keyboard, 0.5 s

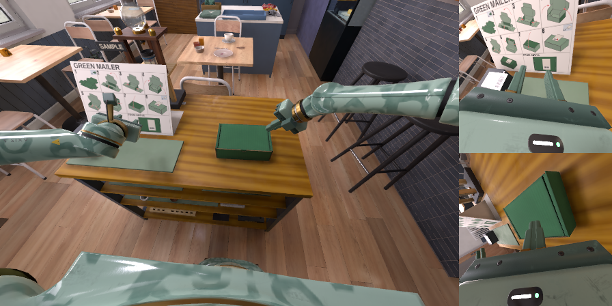R 154 408 433, -53 79 31, 75 61 -26, 0. L -350 351 408, -29 44 85, 87 48 5, 38. Base. Head 6 53. Camera 1346, 0 80 61, 100 0 0

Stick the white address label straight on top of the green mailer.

R> d3 f1 w22 k11 e16 j5 L> a53 f30 w6 k6 q6 j18
